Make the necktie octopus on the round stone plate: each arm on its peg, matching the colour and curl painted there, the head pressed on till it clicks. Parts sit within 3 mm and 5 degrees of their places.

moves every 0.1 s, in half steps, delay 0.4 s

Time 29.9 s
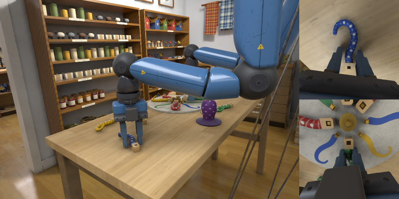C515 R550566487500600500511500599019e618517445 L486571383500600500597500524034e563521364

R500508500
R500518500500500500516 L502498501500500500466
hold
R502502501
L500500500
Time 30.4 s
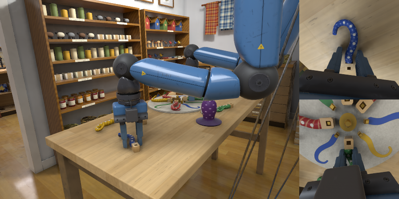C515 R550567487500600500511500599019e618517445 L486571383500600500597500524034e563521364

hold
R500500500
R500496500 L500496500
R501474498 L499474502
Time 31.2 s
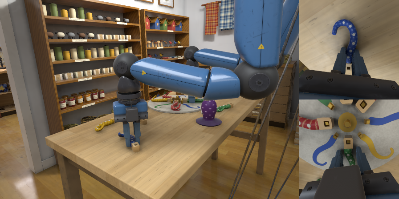C515 R550566487500600500511500599035e618517445 L486569383500600500597500524019e563521364

R596484434503458503500 L551482580502582501500
R596492434501458502500 L552496584502588501500
R589496439500460500500 L552500586500590500500
R569504450499468498500 L551502588501590498500
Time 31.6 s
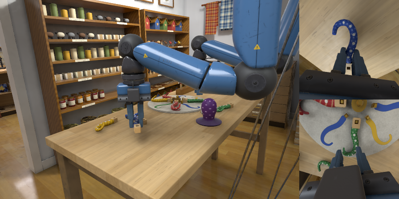C515 R560556480499600500496499600035e624519441 L490557391499600499600501496018e562521363

R546512467497478495500 L551502588501590498500
R523510483 L551502590501590498500
L552500592502590499500
R502500501500498500500 L555500595502590501500
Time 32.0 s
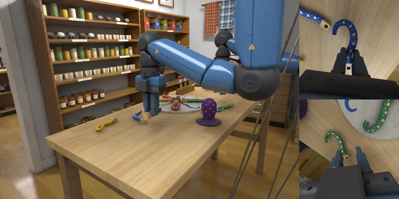C515 R580555466497600501466498594035e645522429 L502556410498600500575501434018e562521361

L559502596500590500500
L561500599499590498500
L560500601499588498500
L560500603499586498500
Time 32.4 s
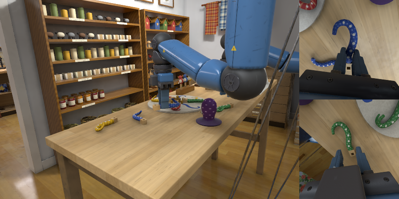C515 R585556463499600500458499591035e652521425 L516556432498600501507501400018e556522367

L560500603501584498500
L557500598501578498500
L553502589500570500500
L542508569502552501500
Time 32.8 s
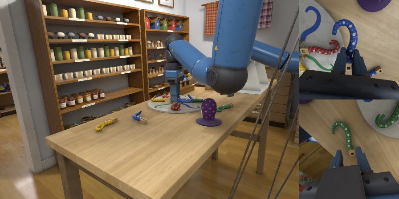C515 R585556463499600500458499591035e652521425 L529556454500600499443499418018e552520381

L527512546502534499500
L512508524501518498500
hold
hold
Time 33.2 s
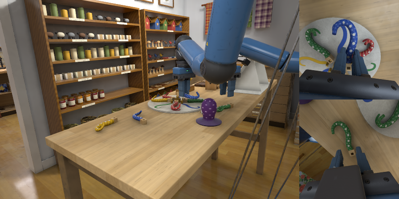C515 R585556463499600500458499591035e652521425 L540557472499600499411499454018e552517394

hold
R500518500501502498500 L500516500502498501500
R500538500 L500532500
R500550500 L501536498500498500500
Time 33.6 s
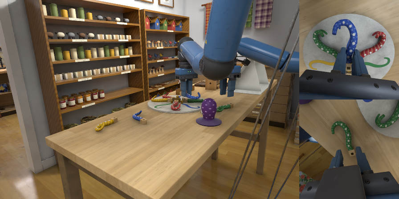C515 R585556463499600500458499591035e652521425 L542558476500600499407500464018e552515399

R500554500498502499500 L501530498
R500546500 L500518500
R500534500 L500506500
R500518500
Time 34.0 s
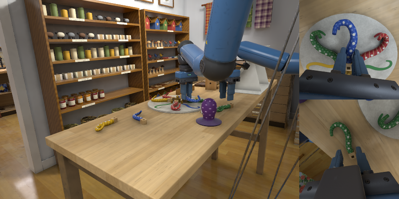C515 R585562463500600501459500591035e653521425 L542563476500600500407500463018e552516398

hold
hold
L500508500
R501500498500500500465 L500516500500500500516
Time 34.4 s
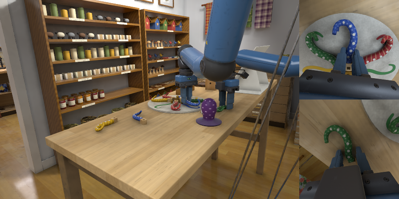C515 R585571463500600500460501592035e654521424 L542566476500600500407500463018e552516397

L500512500
L500504500
hold
hold
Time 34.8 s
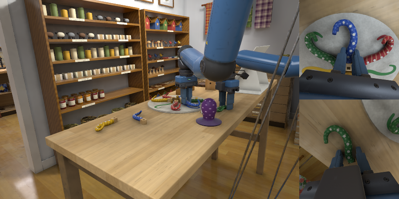C515 R585571463500600500460500592035e654521424 L542568476500600500407500463018e552516397

hold
hold
hold
L501496498
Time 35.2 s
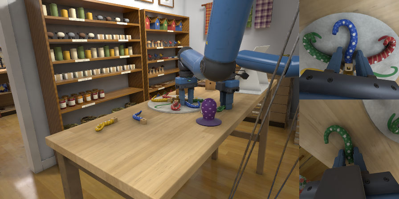C515 R585571463500600500460500592020e654521424 L542569476500600500407500463034e552516397

L499474498
R500494500 L493450494
R498472501 L467444475500496500500
R491448504 L438452453500494500500
R462434511502498501500 L420470435500492500500
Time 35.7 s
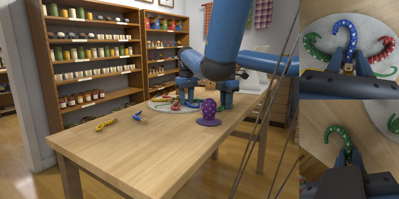C515 R585571463500600500460500592019e654521424 L542568476500600500407500463034e552516397

R427436518 L409488428500488500500
R402460528 L405496427498486499500
R387486534 L404496427498486501500
R383498535500502500500 L404496427499484502500
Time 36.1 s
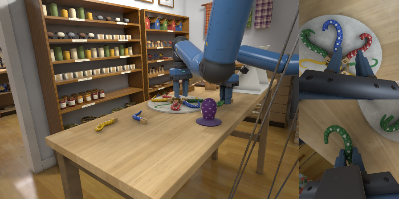C515 R583564464500600500460500592019e652521425 L533556469500600501408500460034e550517394

R382498533 L407496428501484502500
R382498533499504502500 L411496429501484502500
R384498533499504502500 L418498435499486502500
R388500532499504502500 L437506450498488499500
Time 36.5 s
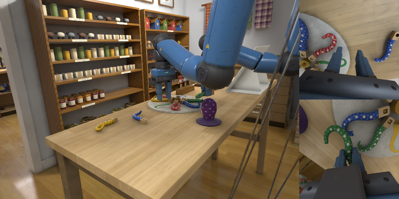C515 R561557470501600500459500591019e632521435 L512555452500600501413500450034e547519385

R394502532501504502500 L455510465496492499500
R419508524501504502500 L477508484
R448512517
R475508508
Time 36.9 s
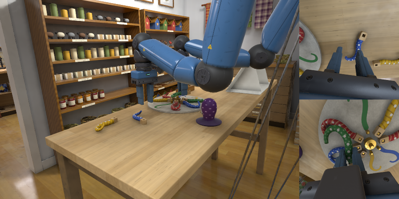C515 R534556477501600500462501592019e609514445 L493555438500600501419501441034e544520380

L502498499
hold
hold
R500502500
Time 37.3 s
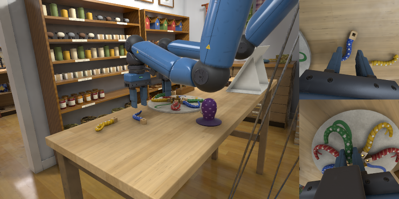C515 R518558482500600500464500593019e593504451 L489556435500600500421500439034e543519380

hold
hold
L500500500
hold
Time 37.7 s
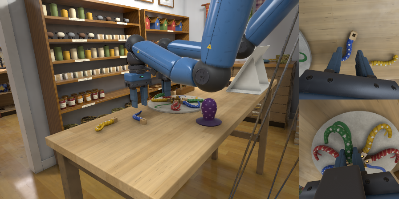C515 R518558482500600500464500593019e592504451 L489556434500600500421500439034e543519380

hold
R498516501501502498500 L500518500
R496532501 L498538499
R498536501 L499552498500502500500
R499530502 L501554498
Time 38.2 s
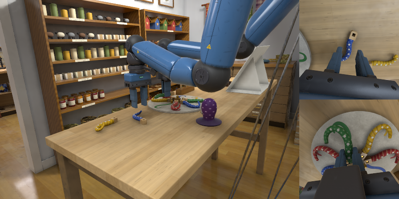C515 R518558482500600500464500593019e592504451 L489556434500600500421500439034e543519380

R500518500 L501546498
L500534500
L502518501
hold
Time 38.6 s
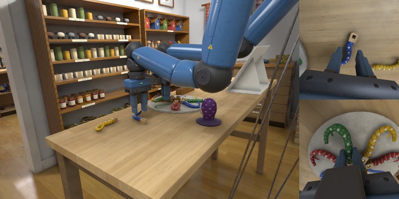C515 R518565483501600500465500594019e591503452 L488565434500600500420500440034e544520378

hold
hold
hold
hold
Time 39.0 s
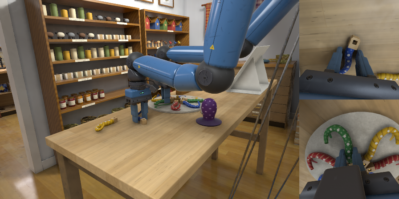C515 R518567482501600500465500594019e591503452 L489571434500600500420500440034e544520378

L501498498
hold
L500498500
hold
hold
R500508500
R500516500498500499516 L500500500500500500465
R501512498
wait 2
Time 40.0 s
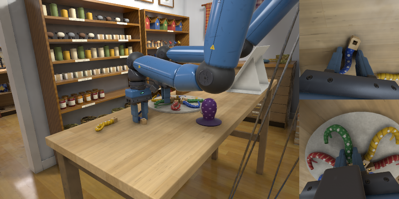C515 R518567482501600500465500593019e591503452 L489571434500600500420500440034e545520377

hold
R502500501
R502496501 L500494500
R502474501 L502470501
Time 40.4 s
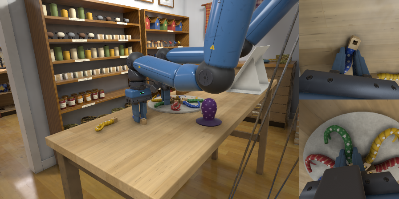C515 R518569482501600500465501593019e591502452 L489571434500600500420500440019e545520377

R507452504 L508444508500504500500
R537444516500506500500 L527434538500514500500
R571450529500514500500 L546438570500526500500
R597470540500518500500 L560462593500534500500
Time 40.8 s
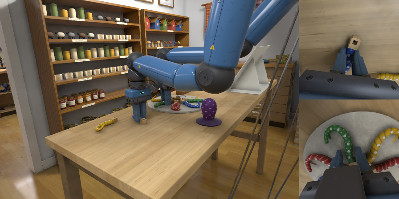C515 R518569482501600500465501593035e591502452 L489571434500600500420500440019e544520378

R608488547500520500500 L569486605500536500500
R611496548500522500500 L573498608501536498500
R612496546501524498500 L571500608501534498500
R612496544501526498500 L569500607502532499500
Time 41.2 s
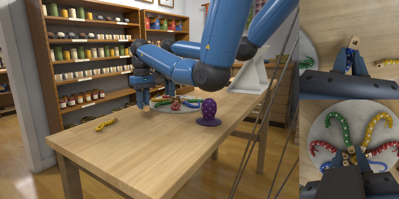C515 R528557487500600500471500596035e602509452 L496557445499600500412499452018e543518385

R610496546500528500500 L571500608502532501500
R606498545500528500500 L571500608502530501500
R599500541501528498500 L570498610502526499500
R577506531501522498500 L569498607501524498500
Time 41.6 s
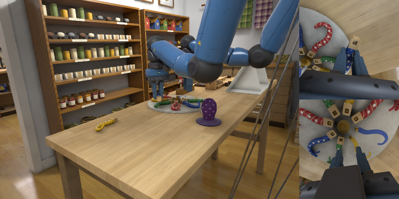C515 R550555496500600500485500599035e614514451 L510556466500600499403500474018e542515396

R551512520501514498500 L563502597500522500500
R524508511501508498500 L548508575502516501500
L532512552502510499500
L514508526
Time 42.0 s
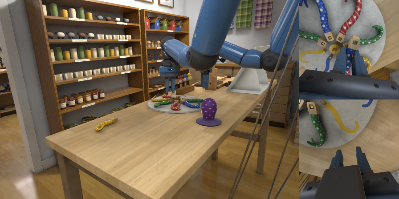C515 R573555506499600500507500600035e625518449 L526556490500600500400500496018e545507413

hold
L498500499
hold
L500502500
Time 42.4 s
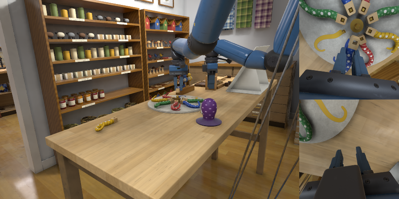C515 R580556509500600500514500599035e628519448 L537558507500600500400500510018e548496428

L502516501
L502532501
R500500500 L500536500500502500500
L500532500
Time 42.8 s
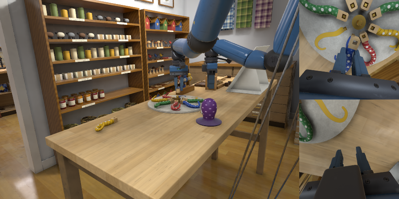C515 R580556508500600500514500599035e628519448 L537558508500600500400500510018e548495429

L501520498500500500500
hold
hold
hold
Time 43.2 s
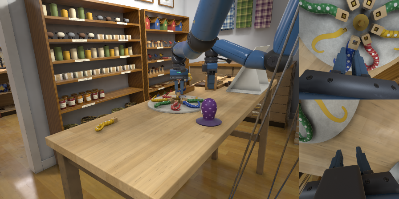C515 R580556508500600500514500599035e628519448 L538564509500600500401500510018e548494430

L500508500
L500516500500500500516
L500512500
hold
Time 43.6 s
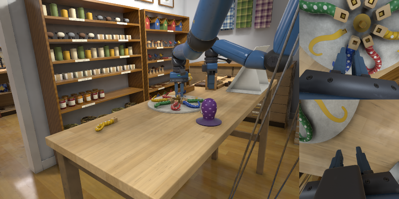C515 R580556508500600500514500599035e628519448 L538566508500600500401500510018e548494430

hold
L500494500
L499472498500498500500
L492448492500494500500
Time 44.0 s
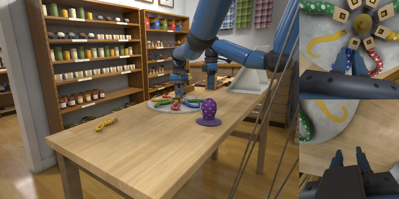C515 R580556508500600500514500599035e628519448 L538569508500600500401500510024e548493431

L467444467500474500500
L442452439500452500500
L424472420500436500500
L414490411498428499500
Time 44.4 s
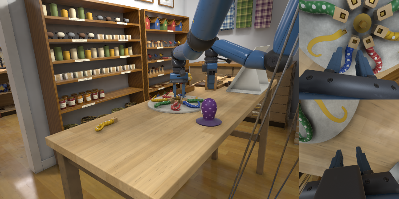C515 R580556508500600500514500599035e628519448 L537565508500600500400500509034e548495429

L412498409498424499500
L412498409498422499500
L412498410498422499500
L412498410499420502500
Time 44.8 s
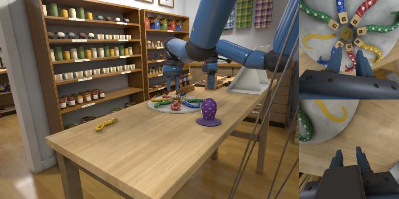C515 R580556508500600500514500599035e628519448 L526556497500600501403500477034e544503419

L414498411499420502500
L414498409498420499500
L412498411498420499500
L411498412500418500500
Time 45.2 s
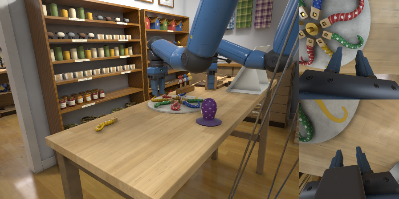C515 R580556508500600500514500599035e628519448 L504555475500600501438501422034e538512402

L414498411499418502500
L415496413498420501500
L417496416500422500500
L422498421500426500500
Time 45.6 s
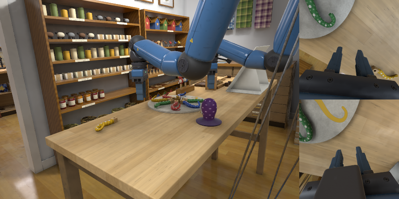C515 R580556508500600500514500599035e628519448 L487555457500600500488500401034e534514395

L440506439499442502500
L461512461499462502500
L482508481498482499500
L495500495
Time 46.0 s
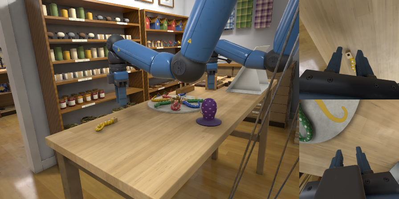C515 R580556508500600500514500599035e628519448 L468554438500600501548500413034e528514388

L500500500
hold
hold
hold
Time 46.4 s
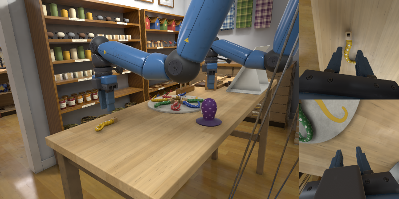C515 R580556508500600500514500599035e628519448 L458556428500600500574500432034e524513386

L500518500499498502500
L499538502499496502500
L499550502500496500500
L498554499
